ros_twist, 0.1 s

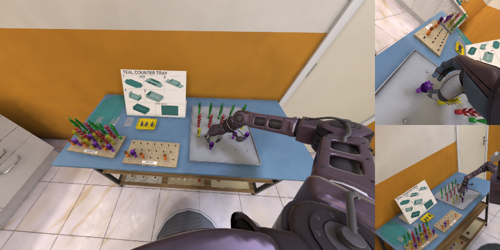R 453 -220 89, 0 0 -100, 35 94 0, 27, tips 13 19 105, 20 59 105, 5 60 105, -8 34 55, -18 33 50. Base. Head -12 50. Camera 126 -19 646, 63 -13 -77, -20 -98 0

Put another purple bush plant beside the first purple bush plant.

twist: {linear: {x: -0.012, y: -0.006, z: -0.075}, angular: {x: 0.00, y: 0.00, z: 0.00}}
gripper: {position: 0.027}
thumb: {thumb_x: 0.000, thumb_y: 0.000, thumb_z: 0.000}
index: {index_x: 0.000, index_y: 0.000, index_z: 0.000}
middle: {middle_x: 0.000, middle_y: 0.000, middle_z: 0.000}
ring: {ring_x: 0.000, ring_y: 0.000, ring_z: 0.000}
little: {little_x: 0.000, little_y: 0.000, little_z: 0.000}
cmd_vel: {linear: {x: 0.000, y: 0.000}, angular: {z: 0.00}}
head: {pan: 0.00, tilt: 0.00}
